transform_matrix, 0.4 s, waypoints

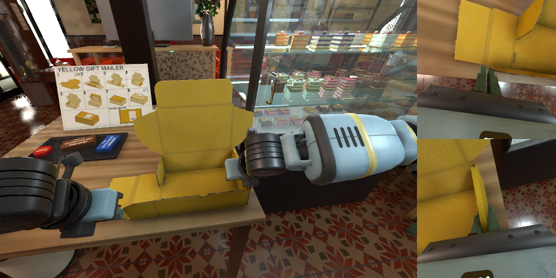R 586 -130 32, 55 3 -84, 5 -100 0, 9. L 471 187 55, 41 -12 -90, -2 -99 13, 5. Base. Camera 243 -7 407, 83 -7 -56, -9 -100 0
right matrix: 0.836 0.052 0.546 0.586 0.045 -0.999 0.025 -0.130 0.546 0.004 -0.838 0.032; gripper: 0.009
left matrix: 0.910 -0.022 0.414 0.471 0.032 -0.992 -0.123 0.187 0.413 0.125 -0.902 0.055; gripper: 0.005
base: 0.000 0.000 0.000

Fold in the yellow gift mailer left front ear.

right matrix: 0.824 0.053 0.564 0.586 0.048 -0.999 0.024 -0.131 0.564 0.007 -0.826 0.025; gripper: 0.000
left matrix: 0.923 -0.036 0.383 0.502 0.027 -0.987 -0.158 0.154 0.383 0.156 -0.910 0.023; gripper: 0.007
